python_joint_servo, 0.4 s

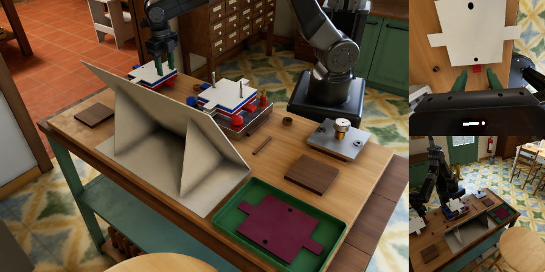R joints 60 43 64 0 73 47, 297 -544 96, 0 0 -100, -96 29 0, 46. Torso joints 328. Base. Camera 1228 34 645, -71 -34 -62, -39 92 -6
arm.servo_j([1.050, 0.756, 1.113, 0.003, 1.273, 0.815])
arm.gripper.move(0.046)
torso.move(0.328)
base.move(0.000, 0.000, 0.000)

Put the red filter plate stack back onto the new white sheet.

arm.servo_j([1.048, 0.764, 1.122, -0.004, 1.257, 0.819])
